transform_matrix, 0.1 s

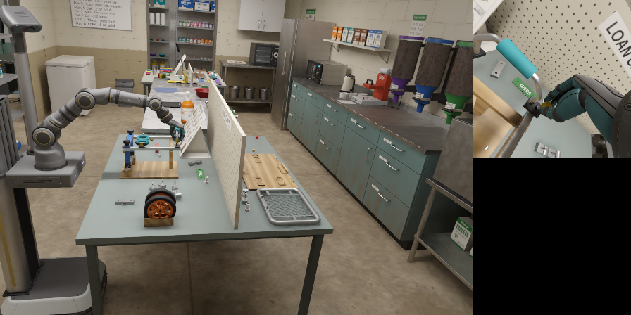R 671 20 219, 0 -1 -100, 100 0 0, 9, tips 13 27 104, 18 48 106, 4 48 106. Base. Camera 638 -1659 831, 19 90 -38, 98 -17 8
matrix: -0.001 1.000 0.001 0.671 1.000 0.001 -0.011 0.020 -0.011 0.001 -1.000 0.219; gripper: 0.009; thumb: 0.013 0.027 0.104; index: 0.018 0.048 0.106; middle: 0.004 0.048 0.106
base: 0.000 0.000 0.000

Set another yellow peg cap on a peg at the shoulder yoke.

matrix: 0.004 1.000 -0.001 0.670 1.000 -0.004 -0.015 0.025 -0.015 -0.001 -1.000 0.211; gripper: 0.000; thumb: 0.015 0.039 0.101; index: 0.017 0.040 0.103; middle: 0.004 0.045 0.104
